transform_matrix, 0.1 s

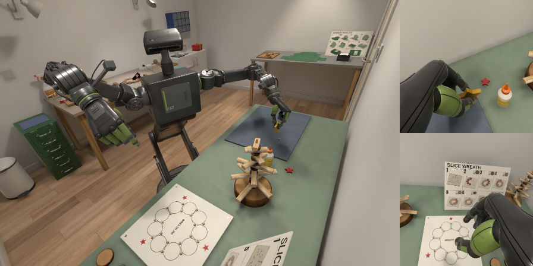R 520 -298 378, 1 43 -90, 100 -1 1, 18, tips 15 23 124, 15 70 125, 6 43 75, -10 40 66, -21 39 60. L 494 334 173, 18 -38 -91, -93 -37 -3, 0, tips 15 -38 124, 17 -56 125, 7 -45 63, -10 -42 56, -22 -42 51. Base. Camera 1014 -321 671, -76 36 -55, 48 87 -9
right matrix: -0.001 1.000 0.014 0.520 0.904 -0.005 0.427 -0.298 0.427 0.013 -0.904 0.378; gripper: 0.018; thumb: 0.015 0.023 0.124; index: 0.015 0.070 0.125; middle: 0.006 0.043 0.075; ring: -0.010 0.040 0.066; little: -0.021 0.039 0.060
left matrix: 0.324 -0.930 0.176 0.494 -0.849 -0.367 -0.381 0.334 0.419 -0.026 -0.908 0.173; gripper: 0.000; thumb: 0.015 -0.038 0.124; index: 0.017 -0.056 0.125; middle: 0.007 -0.045 0.063; ring: -0.010 -0.042 0.056; little: -0.022 -0.042 0.051
base: 0.000 0.000 0.000

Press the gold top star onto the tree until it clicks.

right matrix: -0.001 1.000 0.014 0.521 0.904 -0.005 0.427 -0.298 0.427 0.013 -0.904 0.378; thumb: 0.015 0.024 0.124
left matrix: 0.301 -0.938 0.173 0.521 -0.856 -0.346 -0.385 0.286 0.421 -0.032 -0.906 0.208; thumb: 0.016 -0.048 0.121; index: 0.018 -0.047 0.122
